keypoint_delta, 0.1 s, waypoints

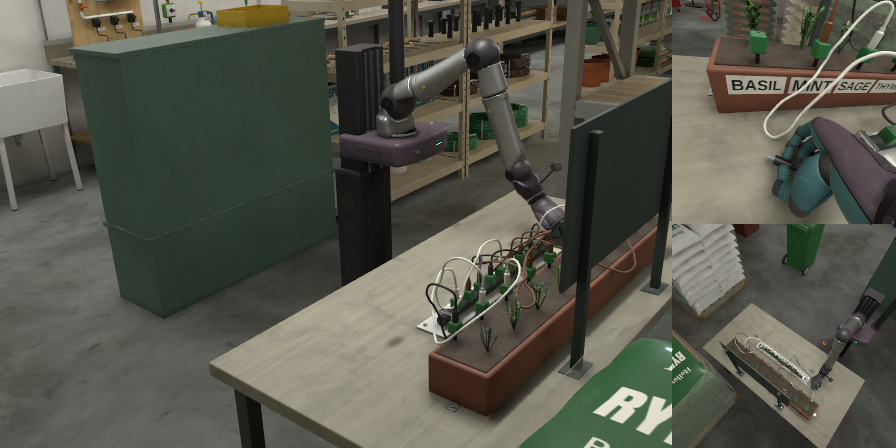R 622 840 1862, 41 91 11, 27 0 -96, 0, tips 18 36 106, 19 57 108, 7 44 64, -10 41 57, -21 40 52. Base. Camera 845, -2 38 93, 100 6 0

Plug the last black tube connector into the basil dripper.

R501463500t502516491i503484490m500501499r500500500l500501499 B500500500
